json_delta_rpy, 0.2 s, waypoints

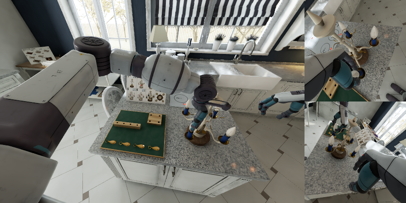R 666 -556 278, 0 0 -100, 38 93 -1, 46, tips 21 25 153, 30 91 154, 6 92 154. L 520 -134 227, -36 21 -91, -79 44 42, 26, tips 22 -35 153, 30 -81 154, 5 -83 154. Base. Head 13 40. Camera 129 19 696, 75 17 -64, 22 -98 0

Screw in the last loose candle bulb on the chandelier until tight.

{"right": {"position": {"x": -0.1, "y": 0.4, "z": 0.8}, "rotation": {"roll": 0.0, "pitch": 0.0, "yaw": -0.5}, "thumb": {"thumb_x": -0.1, "thumb_y": 0.1, "thumb_z": 0.0}, "index": {"index_x": -0.1, "index_y": -0.7, "index_z": 0.2}}, "left": {"position": {"x": -2.5, "y": 0.7, "z": 0.1}, "rotation": {"roll": -0.4, "pitch": 1.0, "yaw": -27.0}, "grip": 0.10, "thumb": {"thumb_x": 1.3, "thumb_y": -23.3, "thumb_z": -7.4}, "index": {"index_x": -0.3, "index_y": 16.0, "index_z": -4.5}, "middle": {"middle_x": 0.8, "middle_y": 9.0, "middle_z": -2.8}}, "base": {"forward": 0.1, "left": -0.1, "turn_left": 0.0}, "head": {"pan": -0.1, "tilt": 0.0}}
